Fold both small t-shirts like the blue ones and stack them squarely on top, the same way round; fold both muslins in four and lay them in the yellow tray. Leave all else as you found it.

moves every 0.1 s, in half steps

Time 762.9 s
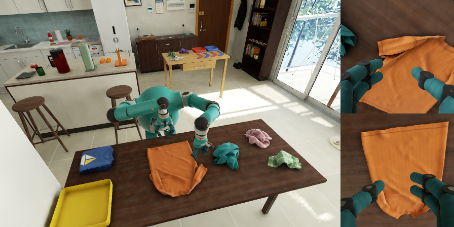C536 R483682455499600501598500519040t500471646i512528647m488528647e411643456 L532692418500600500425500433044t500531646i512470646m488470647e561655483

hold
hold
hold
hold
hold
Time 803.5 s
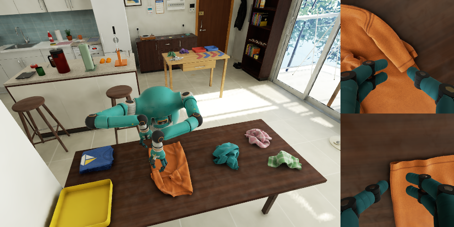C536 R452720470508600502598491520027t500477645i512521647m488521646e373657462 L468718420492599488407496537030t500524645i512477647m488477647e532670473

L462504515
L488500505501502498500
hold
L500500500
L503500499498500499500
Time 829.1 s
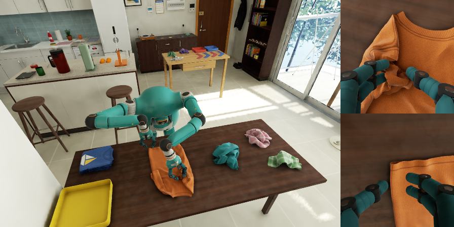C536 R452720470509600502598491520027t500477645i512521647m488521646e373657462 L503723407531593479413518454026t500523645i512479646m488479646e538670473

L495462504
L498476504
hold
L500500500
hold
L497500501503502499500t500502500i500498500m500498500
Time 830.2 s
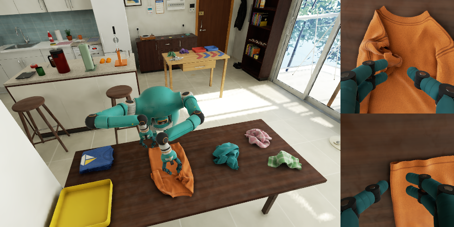C536 R452720470509600502598491520027t500477645i512521647m488521646e373657462 L494716412522596480405517474030t500524645i512477646m488477646e536666474

L455484516512528507500
L454484518512530507500
L454488518510530508500
L455498516507528508500
L457508515506528510500
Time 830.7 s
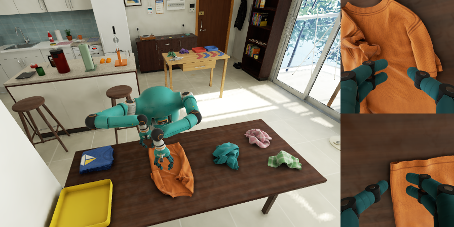C536 R452720470509600502598491520027t500477645i512521647m488521646e373657462 L481713416511598485401511502030t500524645i512477646m488477646e531665473

L458514514506528510500
L458514514504528509500
L458514514504528509500
L458514514504528509500
L458514514504528509500
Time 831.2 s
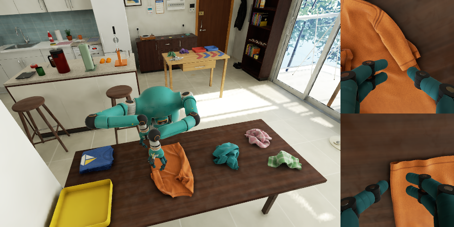C536 R452720470509600502598491520027t500477645i512521647m488521646e373657462 L469717420499599488404502528030t500524645i512477646m488477646e529669473

L461512513504526509500
L476508507502516505500
hold
L499500502
hold
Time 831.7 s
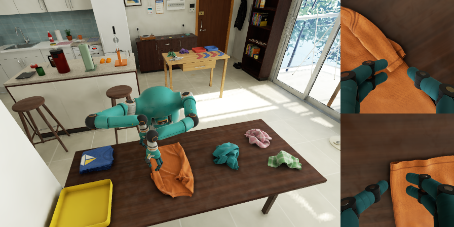C536 R452720470509600502598491520027t500477645i512521647m488521646e373657462 L463719422494599489408498540030t500524645i512477646m488477646e527670473

L505498498t500496500i500503500m500504500
L531494490501500498500t500495500i500504500m500505500
L560490483500500496500t500495500i500504500
L574488477500500496500t500495500i500504500m500505500
L574486477501500494500t500495500i500504500m500505500
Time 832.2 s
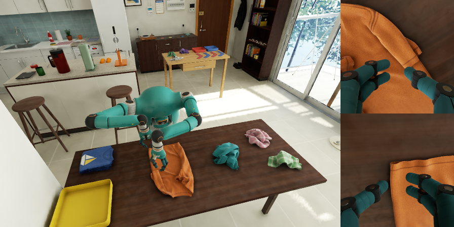C536 R452720470509600502598491520027t500477645i512521647m488521646e373657462 L474717419496599490408501540020t500519645i512481646m488482646e533669473

L574486477501500494500i500504500
L574486477499502493500t500499500i500501500m500501500
L576488478499502493500t500495498i500503499m500504499
L574490477501500494500t500499500i500501500m500501500
L574500477504500497500t500496499i500503499m500503499
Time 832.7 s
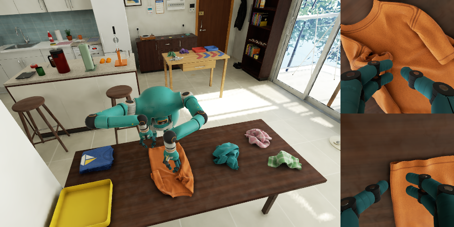C536 R452720470509600502598491520027t500477645i512521647m488521646e373657462 L494713413502599490409506541010t500513644i512485646m488487646e542667474

L574512477508500502500t500494498i500505499m500505499
L574518477510500503500t500502501i500501501m500499501
L574520474510500503500i500499501m500498501
L573518476510500503500
L569520479508500502500
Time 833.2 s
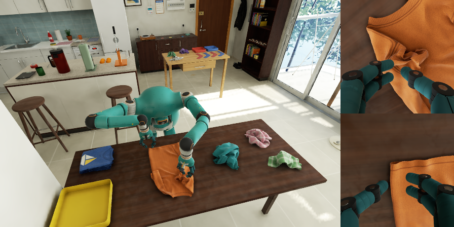C536 R452720470509600502598491520027t500477645i512521647m488521646e373657462 L514717406499600499409500541011t500514645i512486646m488487647e546669475

L543530487504500500500
L515540494502500501500
L499544497
L498540499
L499526502
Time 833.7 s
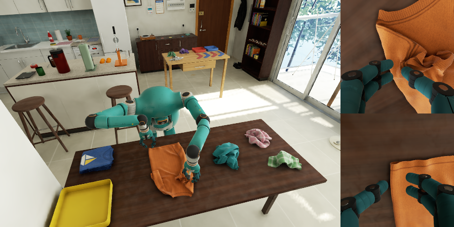C536 R452720470509600502598491520027t500477645i512521647m488521646e373657462 L520727405498600501409498541012t500515646i512486647m488486647e546675475

hold
hold
hold
hold
L500506500
L500512500
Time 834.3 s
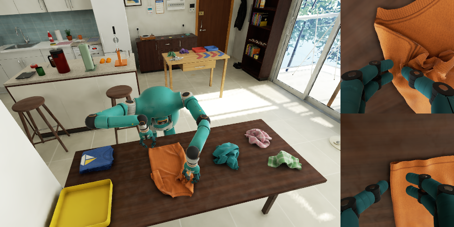C536 R452720470509600502598491520027t500477645i512521647m488521646e373657462 L520729405498600501409498541012t500515646i512486647m488486647e547675475

L501516498
L500514500
L500508500
hold
hold
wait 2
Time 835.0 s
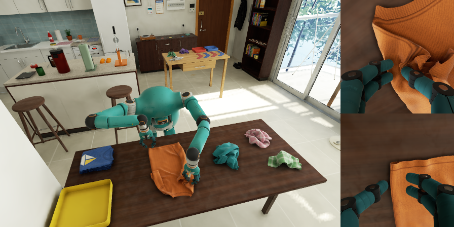C536 R452720470509600502598491520027t500477645i512521647m488521646e373657462 L520731405498600501409498541012t500515646i512486647m488486647e547677475

L496502503t500503500i500498500m500497500
L492504502t500512500i500489500m500489500
L492502502t500524499i500481500m500481500
L492502502t500534498i500473500m500476500
L494502503t500541496i500472500m500473500
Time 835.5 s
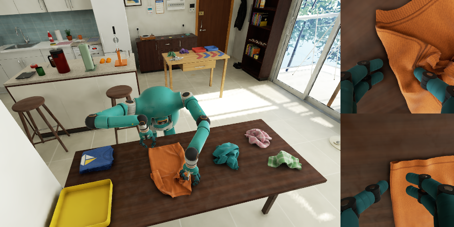C536 R452720470509600502598491520027t500477645i512521647m488521646e373657462 L518732405498600501409498541058t500541645i512465647m488466647e547677475

L494502503t500542493i500472500m500472500
L494500503t500531496i500473499m500471499
L494500503t500516502i500475500m500473500
L494500503t500502506
L494500503t500496505i500490499m500490499
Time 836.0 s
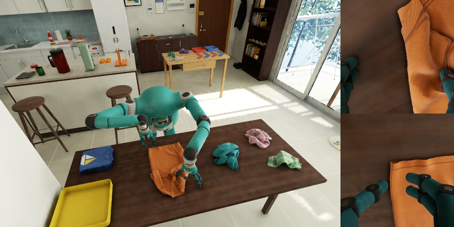C536 R452720470509600502598491520027t500477645i512521647m488521646e373657462 L517732406498600501409498541126t500576645i512428647m488427647e547677475

L494500503t500500501
L495500502t500501500
L495500502i500499500
L492500502
L492500502
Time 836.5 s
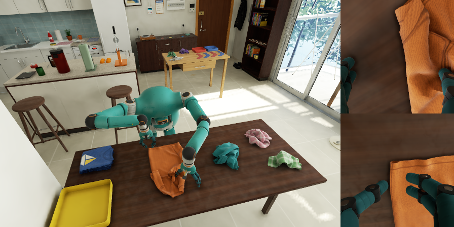C536 R452720470509600502598491520027t500477645i512521647m488521646e373657462 L515732407498600501409498541126t500576646i512426646m488426646e547677475

L494500503t500499500
L494500503
L494500503
L494500503
L494500503
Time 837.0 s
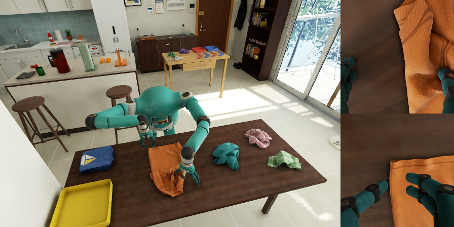C536 R452720470509600502598491520027t500477645i512521647m488521646e373657462 L513732408498600501409498541126t500574646i512426646m488426646e547677475

L494500503t500501499
L494500503
L494500503
L494500503
L495500502t500501500
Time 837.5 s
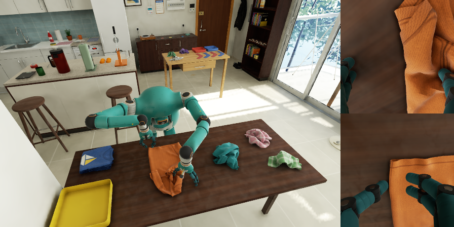C536 R452720470509600502598491520027t500477645i512521647m488521646e373657462 L511732409498600501409498541126t500575645i512426646m488426646e547677475

L493500501
L492500502
L494500503
L494500503
L494500503
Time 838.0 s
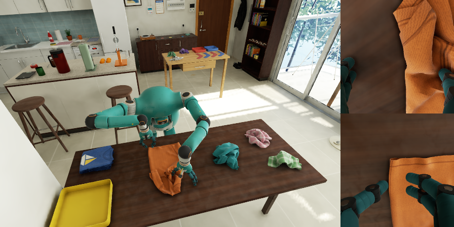C536 R452720470509600502598491520027t500477645i512521647m488521646e373657462 L510732409498600501409498541126t500575645i512426646m488426646e547677475

L494500503
L494500503
L494500503
L494500503t500500501
L494500503
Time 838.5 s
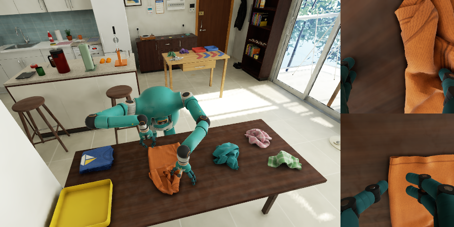C536 R452720470509600502598491520027t500477645i512521647m488521646e373657462 L508732410498600501409498541126t500576646i512426646m488426646e546677475

L494500503
L492500502
L493502501
L495500502
L494500503t500500499
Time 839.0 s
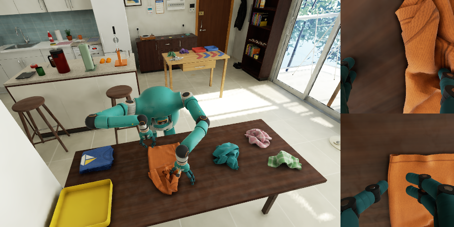C536 R452720470509600502598491520027t500477645i512521647m488521646e373657462 L506732411498600501409498541126t500575646i512426646m488426646e546677475

L494500503
L494500503t500500499
hold
hold
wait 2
L498476499t500491500i500509500m500509500
